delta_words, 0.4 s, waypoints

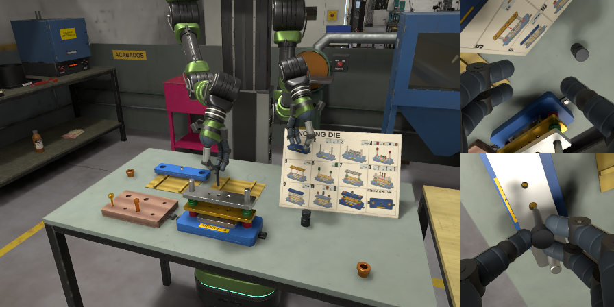R -50 443 912, 5 100 7, 58 -9 81, 8, tips 0 -12 144, 12 16 146, -12 11 146. L 217 417 1026, 0 100 0, 37 0 -93, 41, tips 0 29 145, 12 -28 146, -12 -29 147. Base. Camera 1540, -1 40 92, 100 2 0

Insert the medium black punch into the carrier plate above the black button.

R down 23 near 3 close 8t500513494i500489496m500491496 L right 0t500500500i500500500m500500500 B500500500
